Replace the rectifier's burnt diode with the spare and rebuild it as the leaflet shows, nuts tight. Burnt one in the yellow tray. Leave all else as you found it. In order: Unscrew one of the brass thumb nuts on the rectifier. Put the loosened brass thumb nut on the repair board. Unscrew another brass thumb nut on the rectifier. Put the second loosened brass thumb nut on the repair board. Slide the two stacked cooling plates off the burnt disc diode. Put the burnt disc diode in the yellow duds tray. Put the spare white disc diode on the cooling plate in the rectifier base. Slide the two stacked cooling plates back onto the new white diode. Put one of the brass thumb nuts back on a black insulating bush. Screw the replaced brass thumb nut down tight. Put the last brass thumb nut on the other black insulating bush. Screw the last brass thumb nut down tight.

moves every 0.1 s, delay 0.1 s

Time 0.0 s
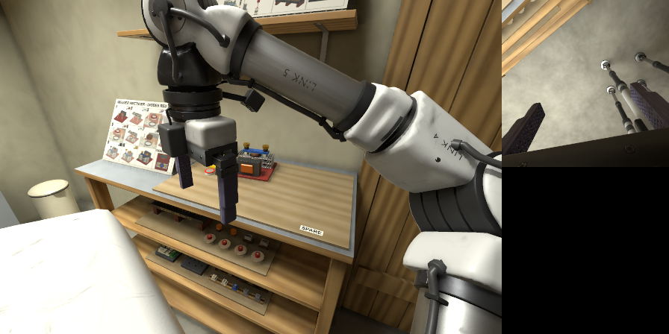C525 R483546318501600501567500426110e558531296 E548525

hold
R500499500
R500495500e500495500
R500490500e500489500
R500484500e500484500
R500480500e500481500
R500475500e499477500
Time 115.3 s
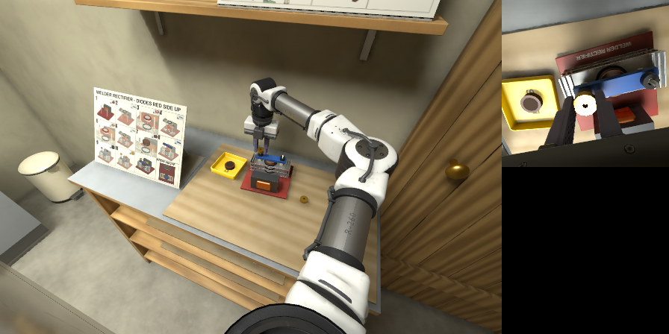C544 R512628402500600500590500457025e556570323 E523544

R501501500499563500500
R501501500499562500500
R501501500500563500500
R501501500500563500500
R501501500499563500500
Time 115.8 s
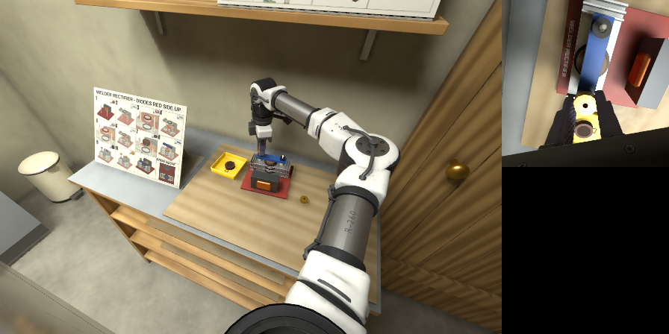C544 R512628401500600500503500400025e556568322 E523544

R501501500499562500500
R501501500499562500500
R501501500499563500500
R501501500500563500500
R500501500500563501500
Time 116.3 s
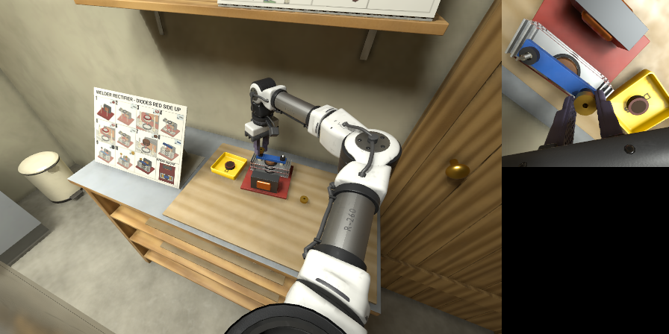C544 R512628401500600500413500451025e555566322 E523544

R500501500499562501500
R500501500499562501500
R500501500500563501500
R500501500500563500500
R500501500500563500500
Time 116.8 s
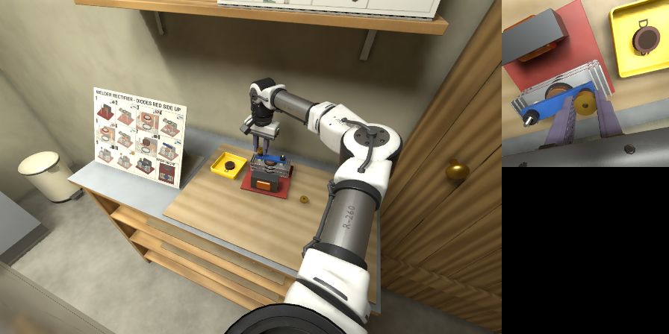C544 R512628401500600500417500555025e554562322 E523544

R500501500500562501500
R500501500500562501500
R500501500500561500500e499497500
R500501500500553500500
R500501500500542501510
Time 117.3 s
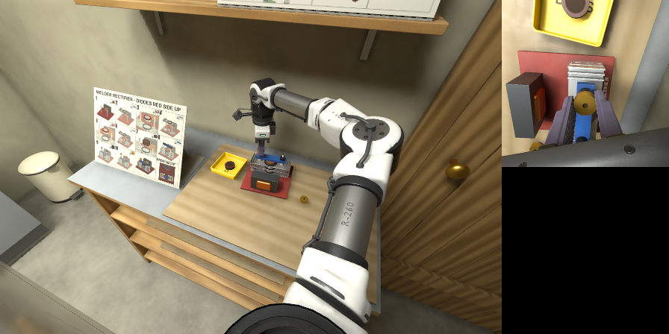C544 R512628401500600500510500599025e553559322 E523544

R500501500500524500509
hold
R500501500500501500500
hold
hold
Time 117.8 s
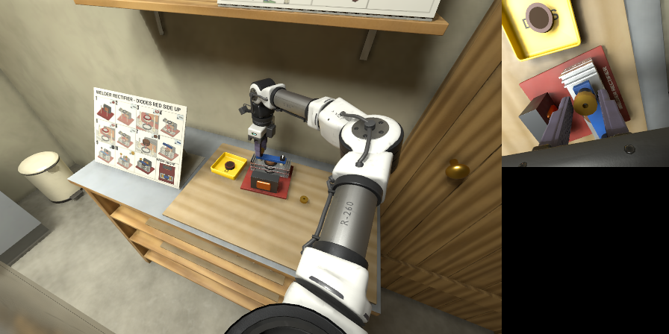C544 R512629401500600500548500588035e553559322 E523544

R500500500500497500500
R500500500500484500500
R500500500500468500500
R500500500500452500500
R500500500500442500500
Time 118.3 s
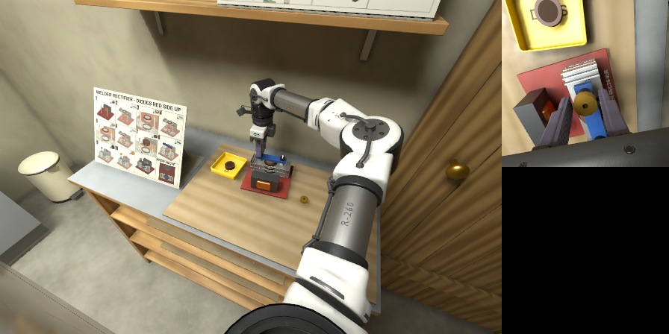C544 R512629401500600500528500596034e553559322 E523544

R501500501500437500500
R501500500500436500500
R500500500500436500500
R500500500501437500500
R500500500501437500500
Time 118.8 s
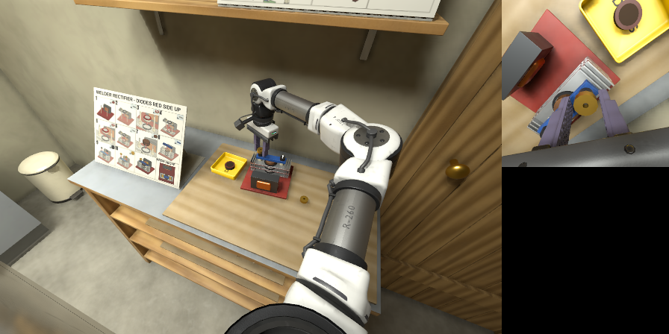C544 R513629401500600500429500570034e554563322 E523544

R500500500500436500500
R499500500500436500500
R499500500501436500500
R501501500501436500500
R500500500500436500500
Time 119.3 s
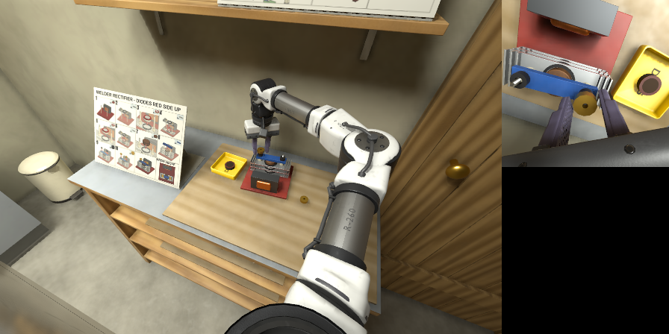C544 R512629401500600500405500467034e555566322 E523544

R500500500500437500500
R499500500500437500500
R500500500500436500500
R500500500500436500500
R500500500500436500500
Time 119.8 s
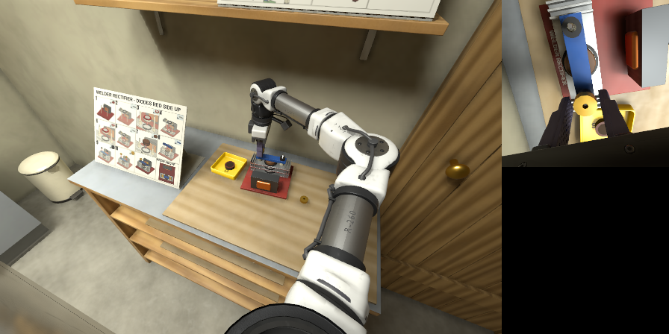C544 R512629401500600500488500401034e555568323 E523544

R500500500501436500500
R500500500501436500500
R500500500500437500500
R500500500500437500500
R500500500500438500500
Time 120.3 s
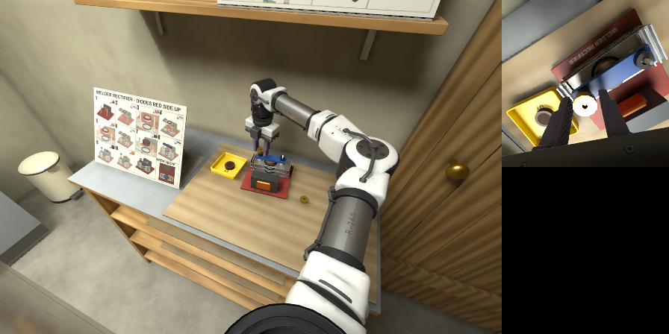C544 R513629401500600500584500446034e556570322 E523544

R500501500500445500500
R500501500500455500466
R500500500500473500500
hold
hold
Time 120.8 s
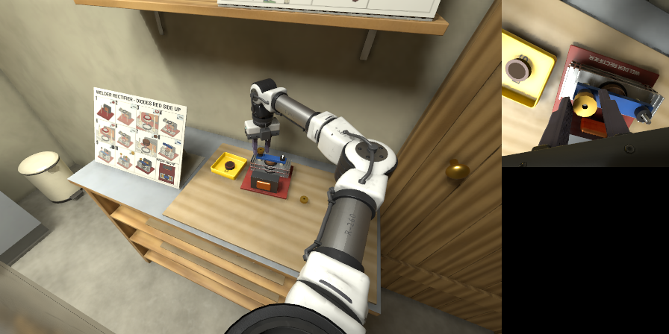C544 R513629401500600500596500527034e556571323 E523544

hold
hold
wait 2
R500500500500516500500
R500500500500534500500
R500500500500550500500
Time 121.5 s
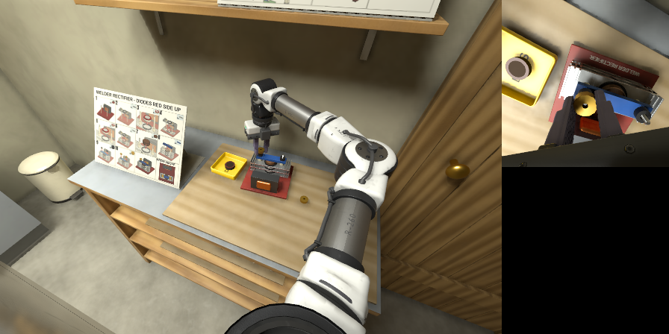C544 R512629401500600500598500522025e556571323 E523544

R500500500500558500500
R500500500500562500500
R500500500499563500500
R501500500499564500500
R501500500500564500500
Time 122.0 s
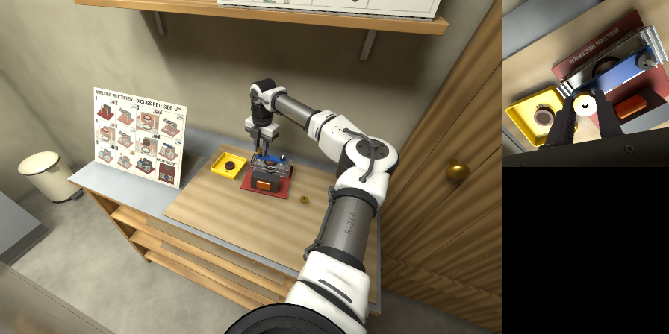C544 R512629401500600500572500430025e556570322 E523544

R501500500500564500500
R500500500499564500500
R500500500499564500500
R500500500499564500500
R501500500499564500500
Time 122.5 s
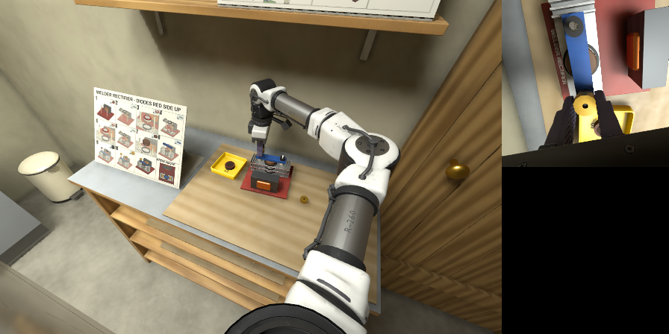C544 R512629401500600500468500405025e555568322 E523544

R501500500499564500500
R501500500499563501500
R500500500500563501500
R500500500500564501500
R500500500499564501500
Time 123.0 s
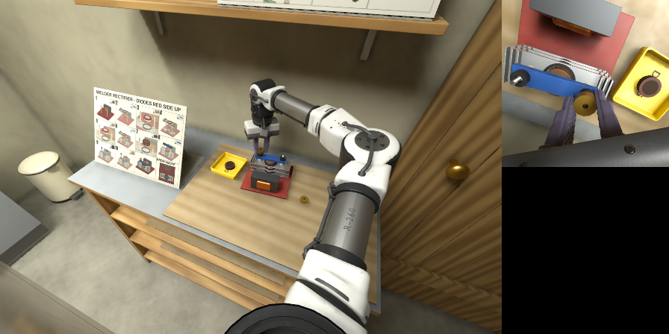C544 R512629401500600500401500486025e555565322 E523544

R500500500499564501500
R500500500500564500500
R500500500500564500500e499496500
R500500500500564500500
R500500500500564500500
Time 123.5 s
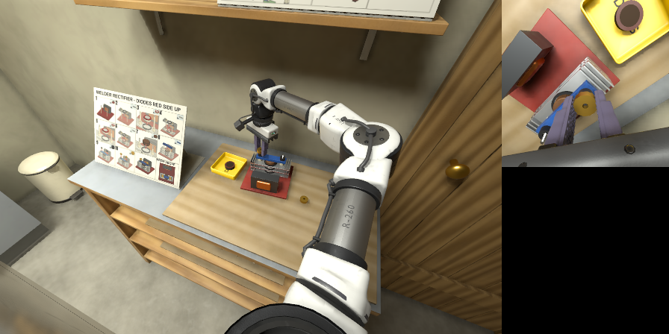C544 R512629401500600500445500583025e554562322 E523544

R500500500500562500500
R500500500500555501500
R500500500500544501510
R500500500500526500509
R500500500500511500500
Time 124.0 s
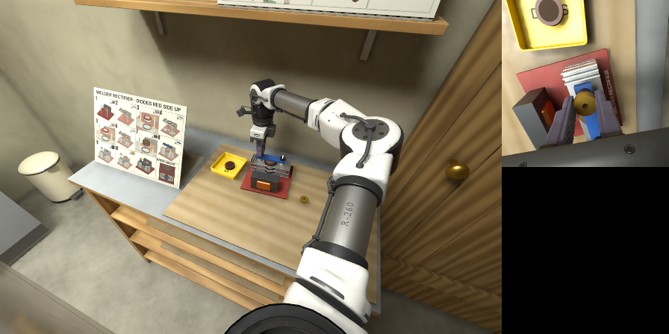C544 R512629401500600500539500592025e553559322 E523544

hold
hold
hold
R500500500500497500500
R500500500500483500500
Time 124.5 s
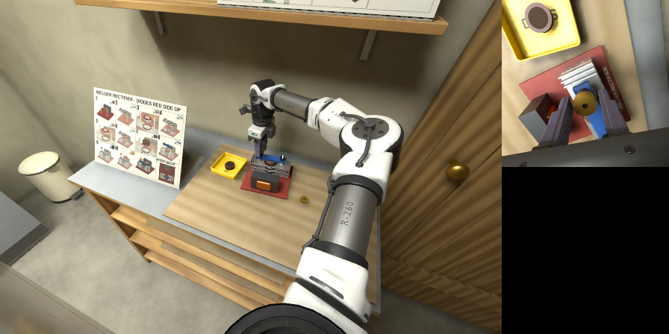C544 R512629401500600500548500588034e553559322 E523544

R500500500500467500500
R500500500500452500500
R500500500500442500500
R500500500500437500500
R500500500500436500500
